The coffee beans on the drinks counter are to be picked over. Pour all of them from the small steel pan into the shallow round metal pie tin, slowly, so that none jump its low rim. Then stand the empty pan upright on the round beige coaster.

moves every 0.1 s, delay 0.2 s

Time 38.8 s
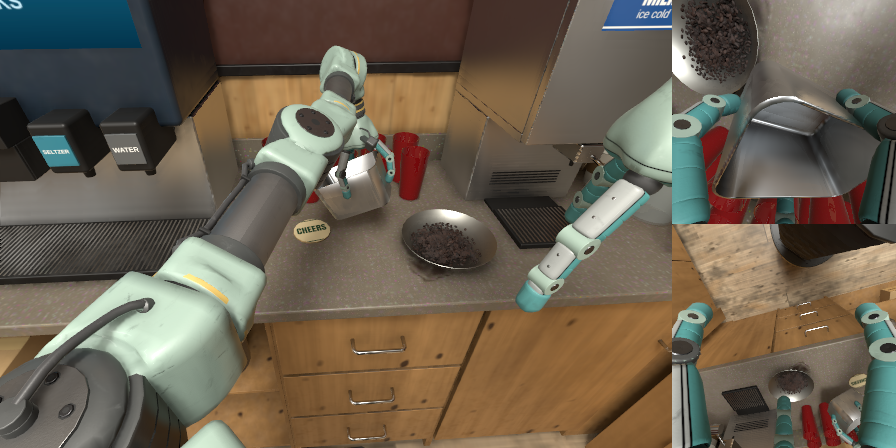C537 R558548299500600500425500566142t500418647i571541647m429541647e602502246 L515599421513599495433506426105t500564646i547473647m444470647e489547355

L455532497506508529500t498471499
L458535496506507523500t498471499
L464534496504505514500t498471499
L471530496502503508500t498471499
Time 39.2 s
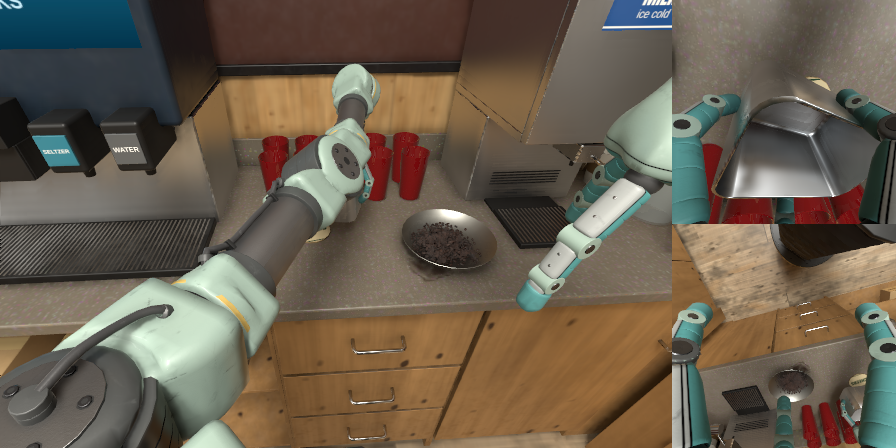C537 R558548299500600500425500566142t500418647i571541647m429541647e602502246 L500610422481598502428487431105t500564646i547473647m444470647e498563352

L479522496t498471499
L487515496t498471499i486509498
Lt498471499
Lt498471499
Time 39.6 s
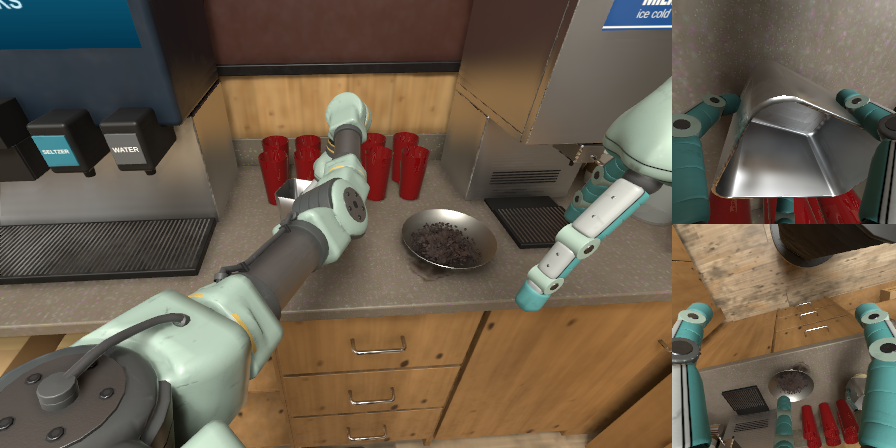C537 R558548299500600500425500566142t500418647i571541647m429541647e602502246 L492619422474597504428483433105t500564646i547472647m444470647e499573350

Lt498471499
Lt498471500
Lt498471500
Lt498471499
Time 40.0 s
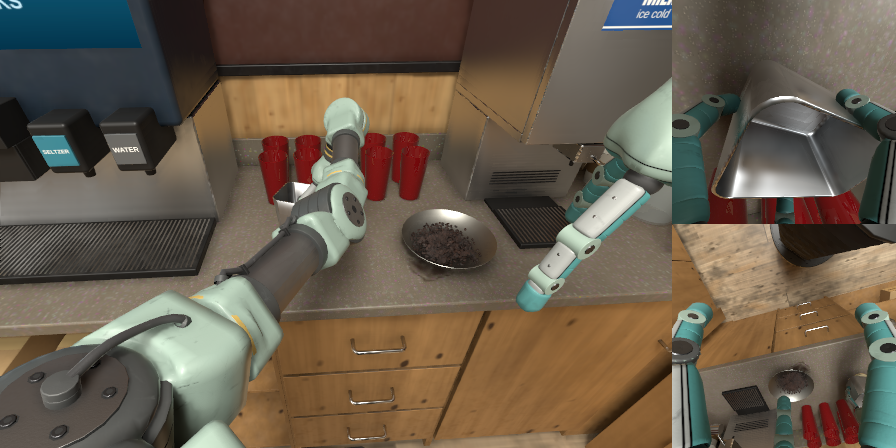C537 R558548299500600500425500566142t500418647i571541647m429541647e602502246 L491620422474597504428483433105t500564647i547472647m444469647e498574350

L499497497t498471499m535533493
L500499497501500501500t498471499
L500501498t498471499
L500503498502501501500t498471499
L499503498t498471499
L499503498503500500500t498471499
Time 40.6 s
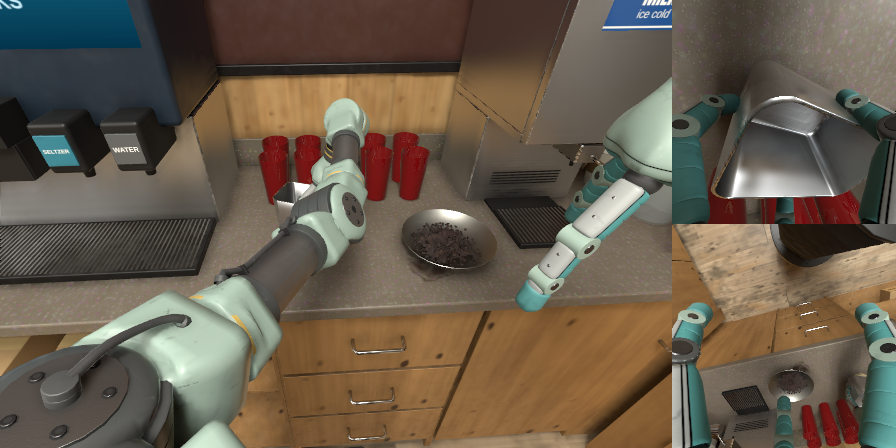C537 R558548299500600500425500566142t500418647i571541647m429541647e602502246 L492621422474596504428483433105t500564647i547472647m444469647e498574350

L499503498t498471499
L500503498t498471499
L500502497501500501500t498471499
L500502497t498471499
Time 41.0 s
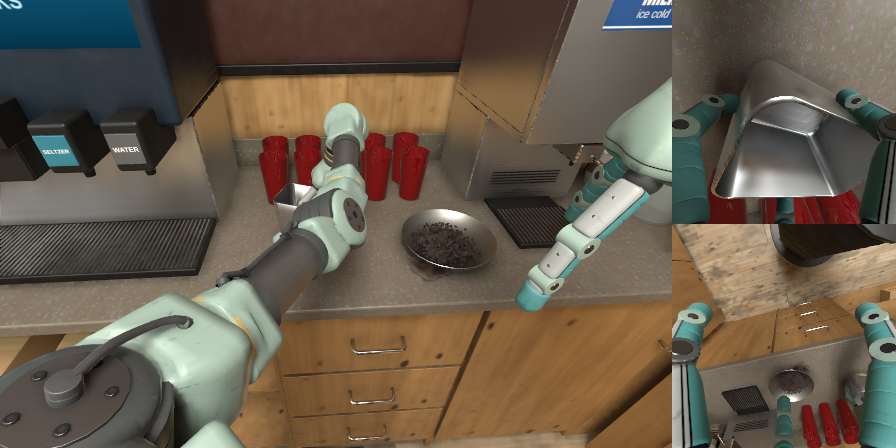C537 R558548299500600500425500566142t500418647i571541647m429541647e602502246 L491623423474596507428485433105t500564647i547472647m444469647e499577349

L500502497t498471499
L500503496t498471500i485509499
L500497497t498471500
Lt498471500
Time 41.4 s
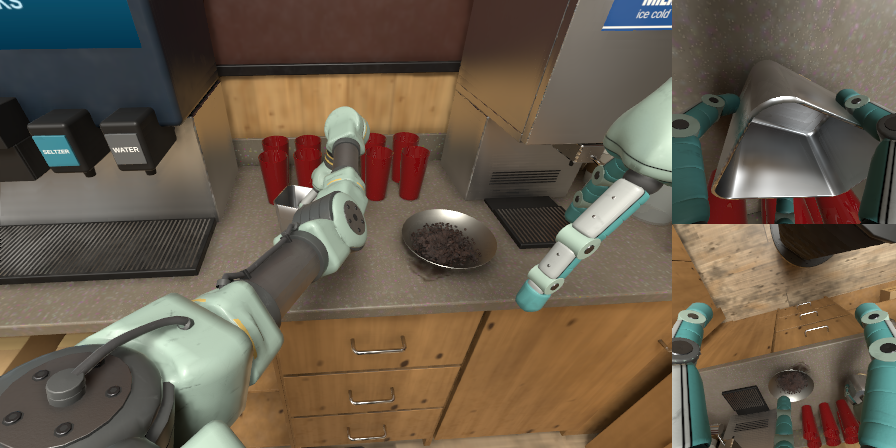C537 R558548299500600500425500566142t500418647i571541647m429541647e602502246 L491624423473596507428485433105t500564647i547472647m444470647e499577349

Lt498471500
L499497497t498471499
Lt498471499
Lt498471499
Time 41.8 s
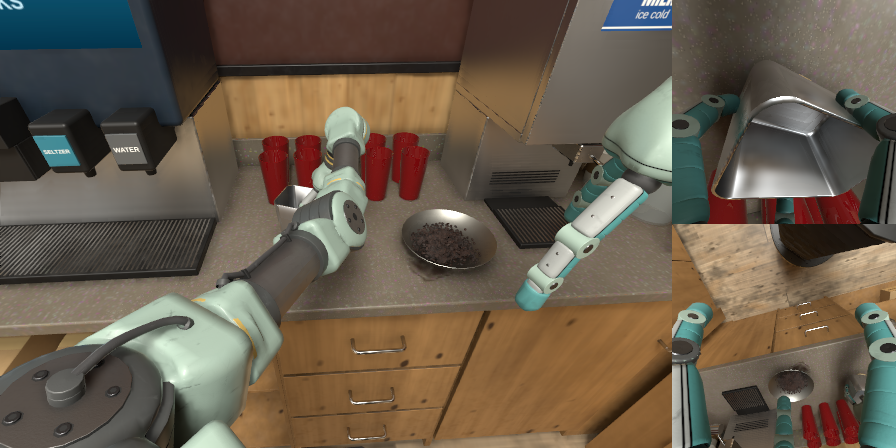C537 R558548300500600499425500566142t500418647i571541647m429541647e602502246 L491624424473596507428485433105t500564647i547472647m444469647e499577350

Lt498473500i486509499m535531494
L500498496500500500500t499487501i493504500m517514501
Lt500501500i501500500m500500501
Lt500502500i501499500m499500500
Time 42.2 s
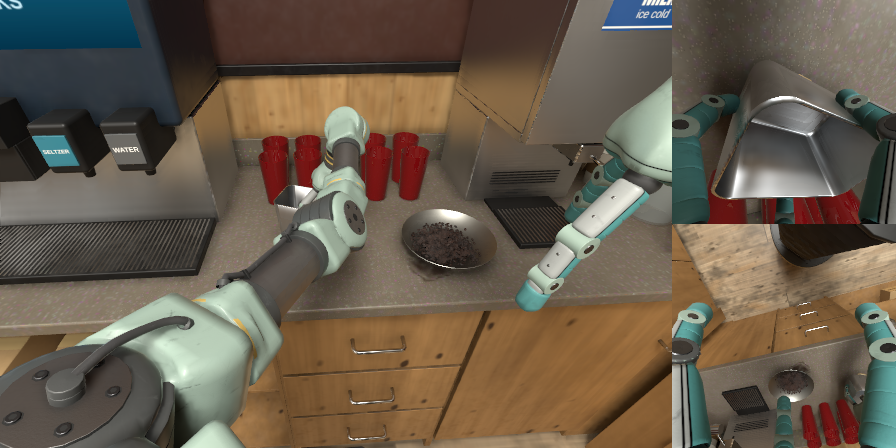C537 R558548299500600500425500566142t500418647i571541647m429541647e602502246 L491624423473596507428485433108t500565647i548472647m443468647e499577349

Lt500502500i502499500m498500500
Lt500503500i503498500m498500500
Lt500507500i512494500m493497500
Lt500517499i519490500m486491499
Lt500517499i518490500
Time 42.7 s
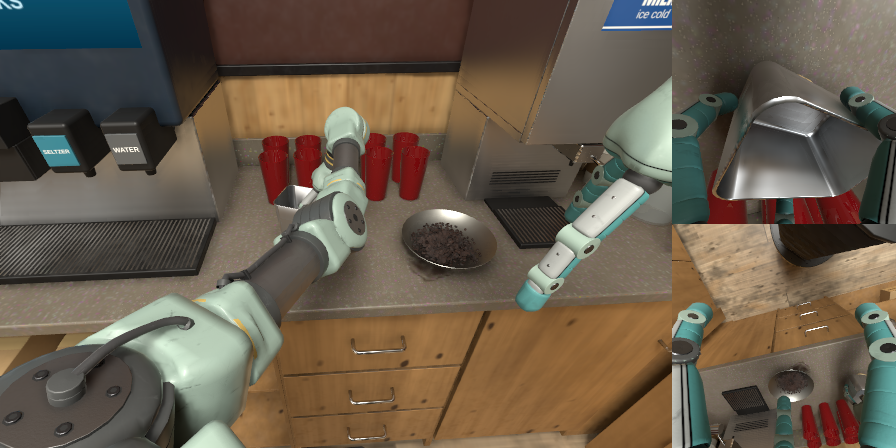C537 R558548299500600500425500566142t500418647i571541647m429541647e602502246 L491624423473596507428485433118t500570646i553469647m439466647e499577349

Lt500509499m495496500
Lt500500501
Lt500496501i501500500
hold
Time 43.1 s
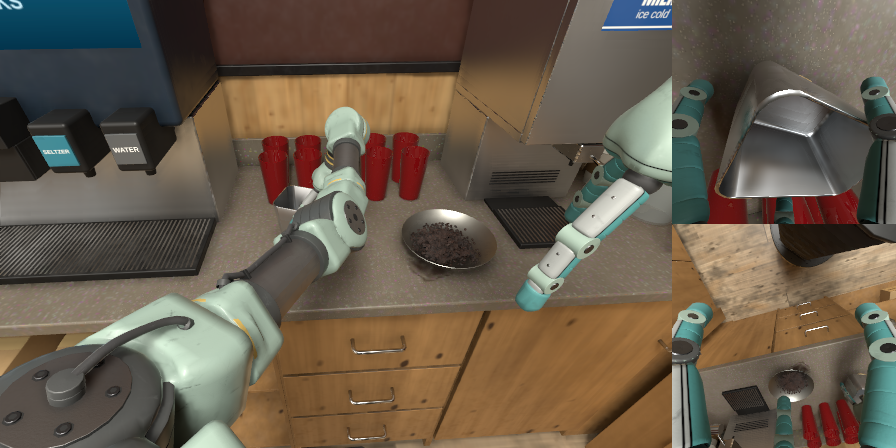C537 R558548299500600500425500566142t500418647i571541647m429541647e602502246 L491624423473596507428485433142t500584646i571459647m428459647e499577349

L499496497m501500500
L500494496
L500489496
L501483496
L502475496
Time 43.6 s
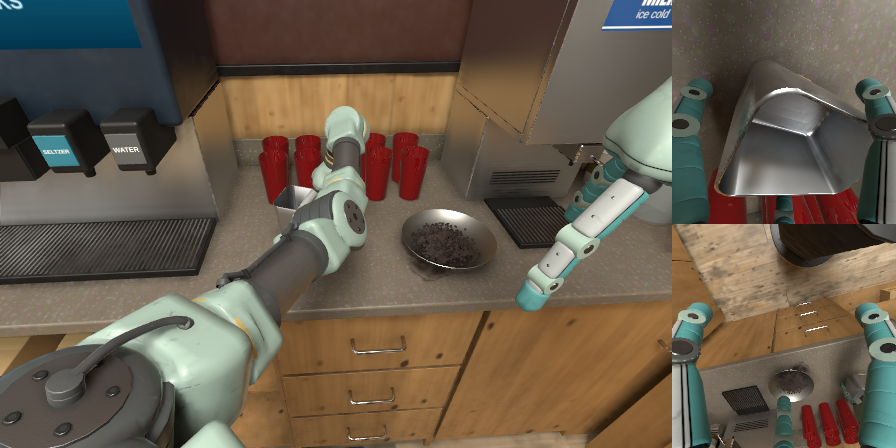C537 R558548299500600500425500566142t500418647i571541647m429541647e602502246 L491623423473596507428485433142t500582647i571459647m429459647e499577349

L504468496
L505461495
L506454495
L506450495
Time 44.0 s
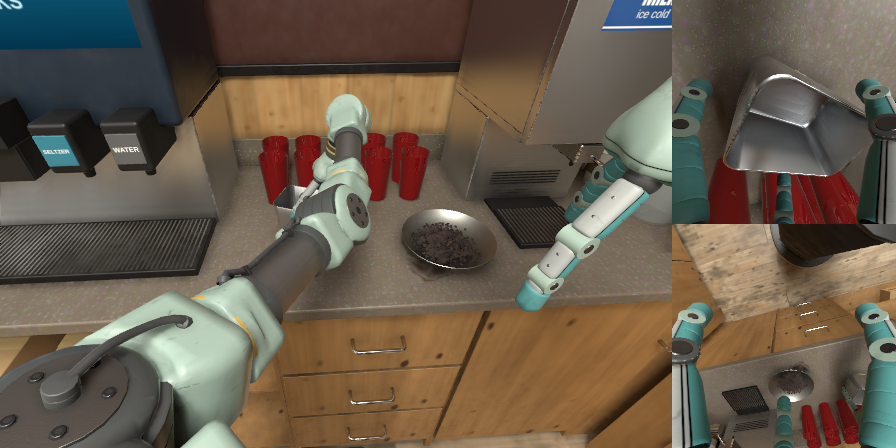C537 R558548299500600500425500566142t500418647i571541647m429541647e602502246 L493615423473596507428485433142t500582647i571459647m429459647e500572350

L506449495
L505455495
L503464495
L501476495
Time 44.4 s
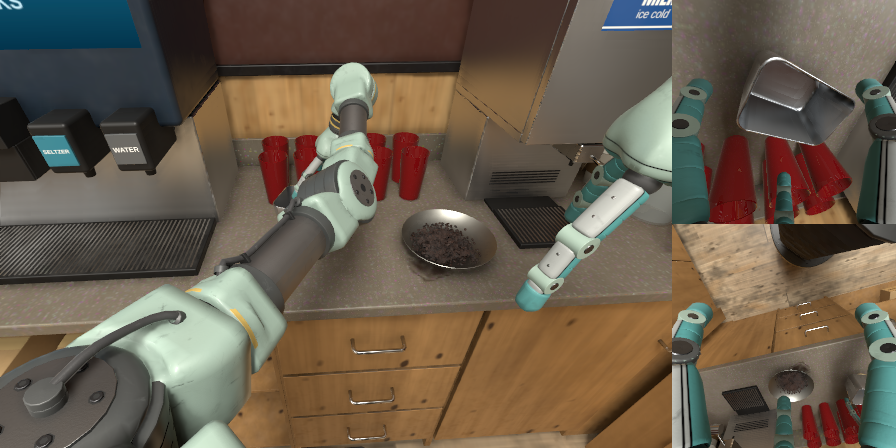C537 R558548299500600500425500566142t500418647i571541647m429541647e602502246 L495600423473596507428485433142t500582647i571459647m429459647e502562351

hold
hold
hold
hold
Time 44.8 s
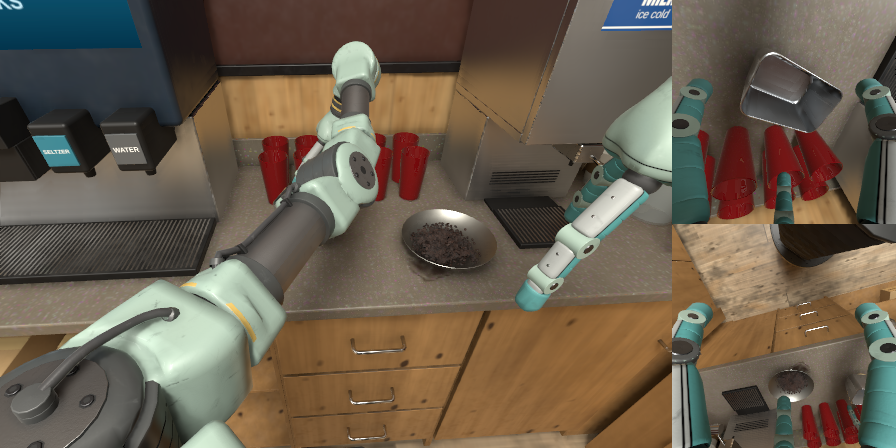C537 R558548300500600500425500566142t500418647i571541647m429541647e602502246 L495594422473596507428485433142t500582647i571459647m429459647e502558351

hold
hold
hold
hold
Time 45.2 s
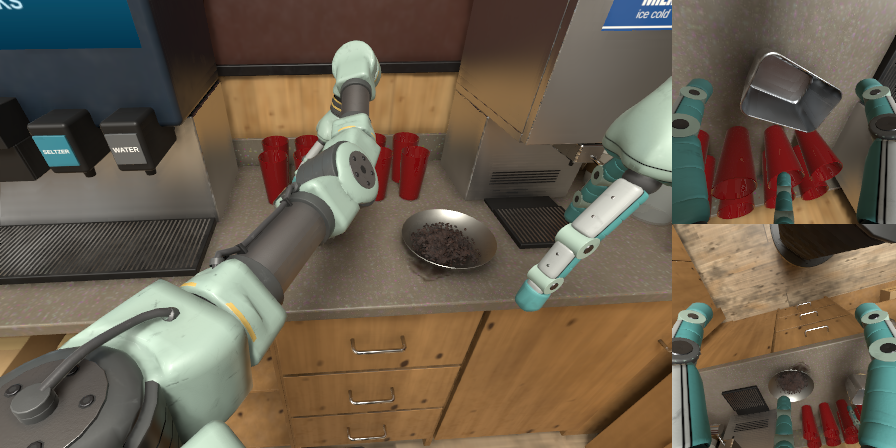C537 R558548299500600500425500566142t500418647i571541647m429541647e602502246 L495594422473596507428485433142t500582647i571459647m429459647e501558351

hold
hold
hold
hold
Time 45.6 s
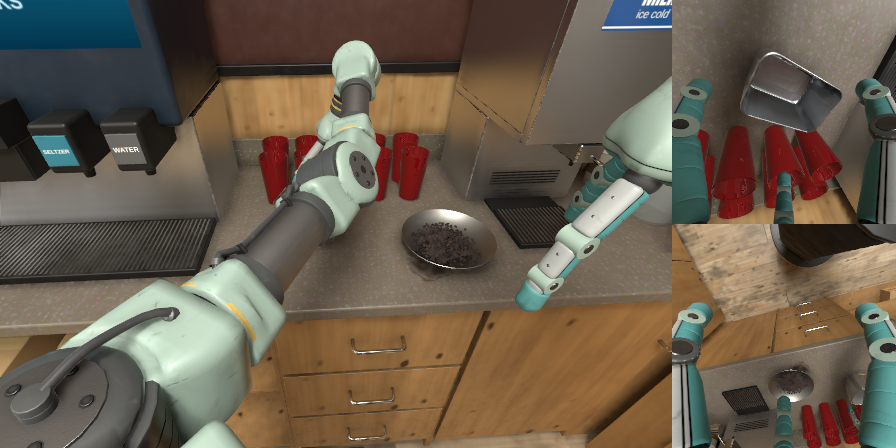C537 R558548299500600500425500566142t500418647i571541647m429541647e602502246 L495594422473596507428485433142t500582647i571459647m429459647e502558351

done
